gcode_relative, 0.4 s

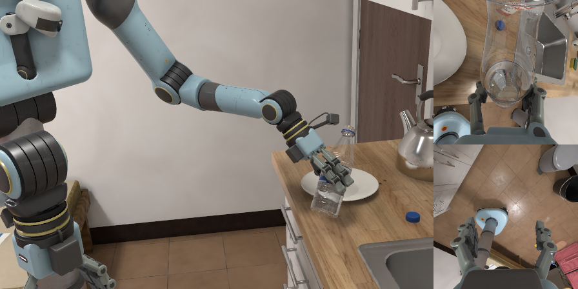R 516 -241 189, 0 0 -100, 0 -100 0, 104. L 536 449 99, 65 7 -75, 67 -51 53, 57. Camera 1047 -493 644, -63 68 -37, 75 66 -8

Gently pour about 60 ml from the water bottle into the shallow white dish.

T2 G91 G1 X-29.3 Y-2.9 Z-26.1 A-15.7 B-1.5 C2.4 S52.5
